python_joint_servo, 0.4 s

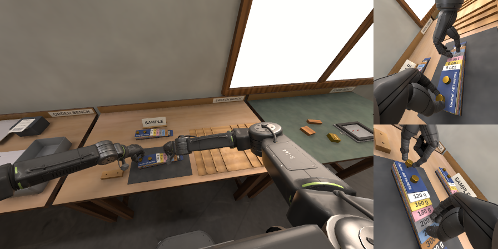R joints 69 25 -102 96 33 -48 62, 506 14 29, 1 2 -100, 84 55 2, 14, tips 13 26 105, 18 53 106, 4 53 105, -11 54 102, -23 55 92. L joints 76 54 -107 107 56 -32 27, 494 163 55, 0 0 -100, -74 67 0, 5, tips 13 -27 105, 13 -52 106, 5 -37 54, -8 -35 49, -18 -34 45. Torso joints 797. Base. Camera 130 -13 625, 70 -12 -70, -17 -98 0
right.servo_j([1.205, 0.434, -1.781, 1.672, 0.580, -0.830, 1.079])
right.gripper.move(0.014)
right.move_thumb(0.013, 0.026, 0.105)
right.move_index(0.018, 0.053, 0.106)
right.move_middle(0.004, 0.053, 0.105)
right.move_ring(-0.011, 0.054, 0.102)
right.move_little(-0.023, 0.055, 0.092)
left.servo_j([1.335, 0.944, -1.862, 1.860, 0.977, -0.551, 0.474])
left.gripper.move(0.005)
left.move_thumb(0.013, -0.027, 0.105)
left.move_index(0.013, -0.052, 0.106)
left.move_middle(0.005, -0.037, 0.054)
left.move_ring(-0.008, -0.035, 0.049)
left.move_little(-0.018, -0.034, 0.045)
torso.move(0.797)
base.move(0.000, 0.000, 0.000)

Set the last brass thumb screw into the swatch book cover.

right.servo_j([1.194, 0.421, -1.794, 1.641, 0.590, -0.824, 1.069])
right.gripper.move(0.019)
right.move_thumb(0.013, 0.027, 0.104)
right.move_index(0.018, 0.059, 0.107)
right.move_middle(0.004, 0.055, 0.107)
left.servo_j([1.324, 0.934, -1.863, 1.841, 0.976, -0.541, 0.470])
left.gripper.move(0.000)
left.move_thumb(0.013, -0.035, 0.102)
left.move_index(0.014, -0.043, 0.103)
left.move_ring(-0.008, -0.034, 0.049)
left.move_little(-0.017, -0.034, 0.045)
torso.move(0.796)
